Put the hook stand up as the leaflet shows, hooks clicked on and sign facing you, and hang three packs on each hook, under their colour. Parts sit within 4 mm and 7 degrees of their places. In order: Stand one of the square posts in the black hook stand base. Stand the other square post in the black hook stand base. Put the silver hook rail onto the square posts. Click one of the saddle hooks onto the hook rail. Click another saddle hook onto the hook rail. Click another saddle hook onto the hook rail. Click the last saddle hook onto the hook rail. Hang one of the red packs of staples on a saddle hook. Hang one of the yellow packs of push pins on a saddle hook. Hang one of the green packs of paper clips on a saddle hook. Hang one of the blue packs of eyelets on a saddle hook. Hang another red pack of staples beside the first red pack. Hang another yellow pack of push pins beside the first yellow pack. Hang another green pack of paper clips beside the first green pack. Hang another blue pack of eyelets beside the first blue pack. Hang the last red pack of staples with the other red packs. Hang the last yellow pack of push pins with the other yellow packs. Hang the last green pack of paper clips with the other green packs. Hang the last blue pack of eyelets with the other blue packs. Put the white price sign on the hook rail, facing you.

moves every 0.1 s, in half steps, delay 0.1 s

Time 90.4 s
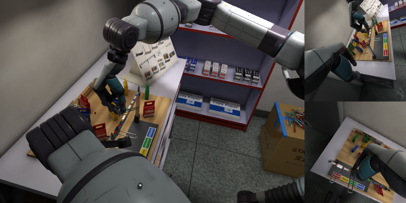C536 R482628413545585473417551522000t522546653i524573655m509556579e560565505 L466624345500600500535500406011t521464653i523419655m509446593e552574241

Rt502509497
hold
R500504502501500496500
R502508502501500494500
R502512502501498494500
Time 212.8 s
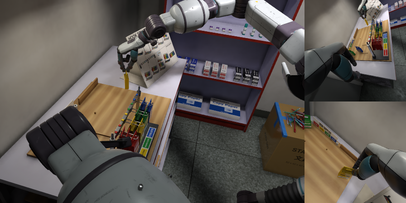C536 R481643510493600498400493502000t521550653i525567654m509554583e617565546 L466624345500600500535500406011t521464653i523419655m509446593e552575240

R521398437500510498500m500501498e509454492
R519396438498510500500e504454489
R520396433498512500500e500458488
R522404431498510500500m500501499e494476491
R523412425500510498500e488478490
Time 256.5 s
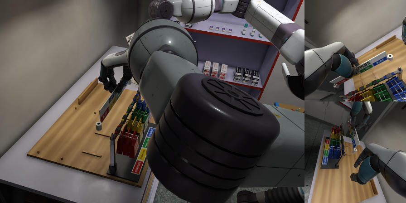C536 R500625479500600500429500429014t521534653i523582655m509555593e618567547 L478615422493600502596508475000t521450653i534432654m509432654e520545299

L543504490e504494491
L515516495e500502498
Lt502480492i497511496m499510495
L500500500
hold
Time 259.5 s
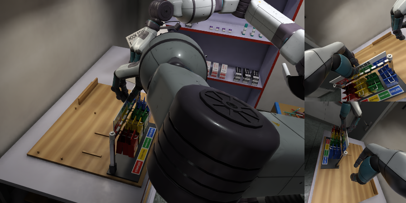C536 R500625479500600500429500429014t521534653i523582655m509555593e618567547 L489622420494600503597507475000t521450653i533432654m509432654e520548297

hold
hold
hold
hold
Lt502481493m499509496
Lt501491497i499505498m499504498
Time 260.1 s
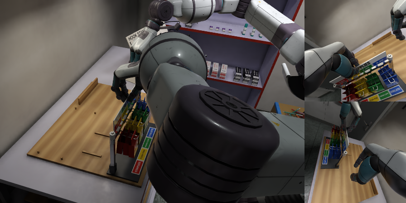C536 R500625479500600500429500429014t521534653i523582655m509555593e618567547 L489622420494600503597507475000t521450653i533432654m509432654e520548297

R501496494500498500500 L500500500t500501500i500499500m500501500
R506470464500492500500 Lm500499500
R512442431500484500500 Li500499500
R516430408500478500500e468464481 Lt500500499i500499500m500499500
R517442401500476500500 L500496498t500501500i500498500m500498500
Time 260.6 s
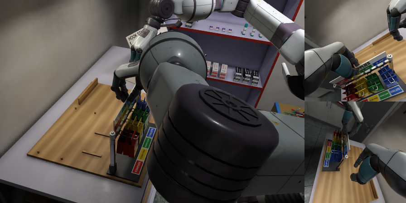C536 R501621474500600500432500427014t521534653i523582655m509555593e615565546 L489622420494600503597507475001t521452653i533431655m509431654e520547297

R518460397500478500500 L500478498t500505500i500494500m500494500
R519480393500478498500e451482474 L497460494500502500500t500506500i500495500m500494500
R519502393498478498500e448488473 L489456475498514500500m500496500
R519518393498478498500e446492471 L481468449498526500500m500499500
R518540397498478500500e446506473 L469484418498538498500
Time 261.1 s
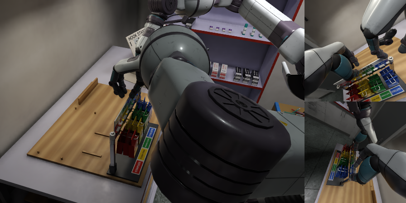C536 R505611449500600501447501415014t521534653i523582655m509555593e604559540 L489617419494600503596507474011t521457653i533426655m509425654e521545294

R517554403500478500500e444512471 L464492401500546498500t501501501
R515572414500478500500e444526473 L458498394497552496500
R514576428498480500500e451528476 L458500392497554496500
R508572454498486500500 L459504394497556496500
R502560479 L461512395499554496500
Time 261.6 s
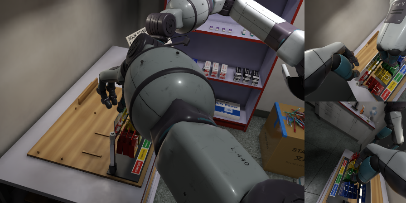C536 R509623425500600501465501406014t521534653i523582655m509555593e590562533 L481614397496600501580504441014t521460653i533425655m509425654e533554266

R501536494 L462526399497554496500e539554434
R500514498 L462538401497554496500e530548452
L463552405497556496500e522548464
L466558413497552496500e510550478
L478542445498534498500e504532489
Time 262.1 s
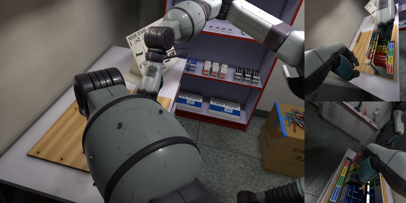C536 R510633421500600500469500405014t521534653i523582655m509555593e587566532 L471621370498600500540501408014t522459654i533425655m509425654e542567251

L490518479
hold
hold
hold
R498512502
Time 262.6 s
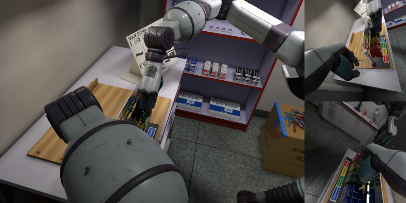C536 R510633421500600500469500405014t521534653i523582655m509555593e587566532 L468626363499600500526500403014t522459654i533425655m509425654e543571249

R499524504
R497526507
R495518505
R491508506
R491504504
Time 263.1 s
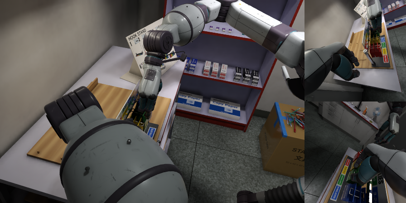C536 R509637422500600500469500405014t521534653i523582655m509555593e587568532 L468627363499600499526500403014t522459654i533425655m509425654e542571249

R490500502e493496495 L500500498
R490500502e493496495
Re497496496
hold
hold
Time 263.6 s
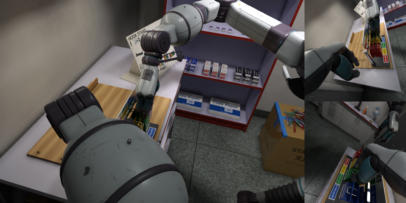C536 R507637422500600500469500405014t521534653i523582655m509555593e586568531 L468626363499600499526500403014t522459654i533425655m509425654e543571249

hold
hold
R504498499
R508492499
R508474499
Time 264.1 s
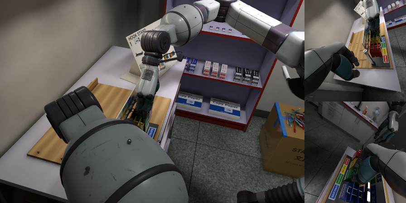C536 R507637422500600500469500405014t521534653i523582655m509555593e586568531 L468626363499600499526500403014t522459654i533425655m509425654e543571249

R505454505
R503440528500506500500e526472511
R499434553500514500500e547468524
R497430576500520500500e561472532
R500432587500522500500e563480531
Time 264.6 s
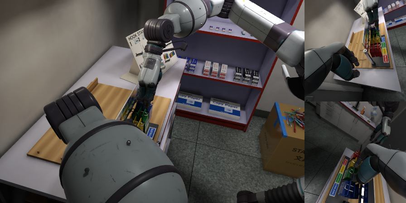C536 R508626427500600500465500406014t521534653i523582655m509555593e592563534 L468627362499600499526500403014t522459654i533425655m509425654e542571249

R497444596502522500500e567484533
R496456600502522500500e565494531
R495472607500522498500e566500531
R496482613500524498500
R499496616502524500500
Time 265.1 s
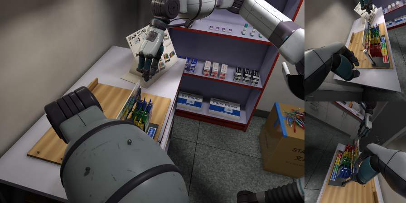C536 R508613451499600500447500415014t521534653i523582655m509555593e609561542 L468626363499600499526500403014t522459654i533425655m509425654e543571249

R497502616502524500500e561516525
R497510616502524500500e559514522
R496516614502524500500e554514519
R496522614502522500500e550522517
R497524608500520500500e545518514
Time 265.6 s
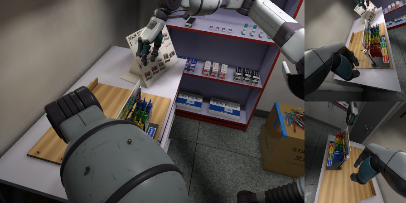C536 R507614477500600500432500426014t521534653i523582655m509555593e625565549 L468626363499600499526500403014t522459654i533425655m509425654e543571249

R499518571500514500500e530510509
Re509504503
hold
hold
hold
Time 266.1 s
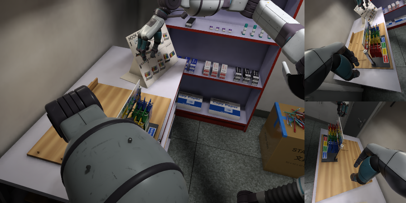C536 R507617495500600500424500435014t521534653i523582655m509555593e631568551 L468626363499600499526500403014t522459654i533425655m509425654e543571249

hold
R500500502
R500500502
hold
hold
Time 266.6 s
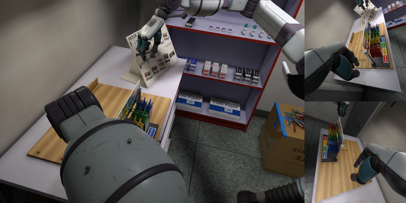C536 R507617495500600500424500435014t521534653i523582655m509555593e631568551 L468626363499600499526500403014t522459654i533425655m509425654e543571249

hold
hold
hold
hold
hold
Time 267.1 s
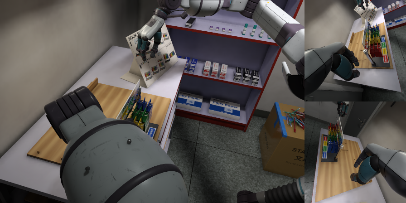C536 R507617495500600500424500435014t521534653i523582655m509555593e631568551 L468626363499600499526500403014t522459654i533425655m509425654e543571249

hold
hold
hold
hold
hold
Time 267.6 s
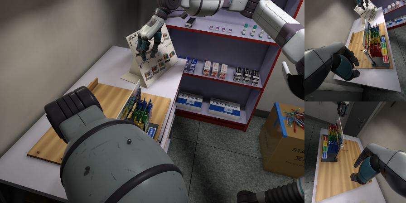C536 R507617495500600500424500435014t521534653i523582655m509555593e631568551 L468626363499600499526500403014t522459654i533425655m509425654e543571249

done
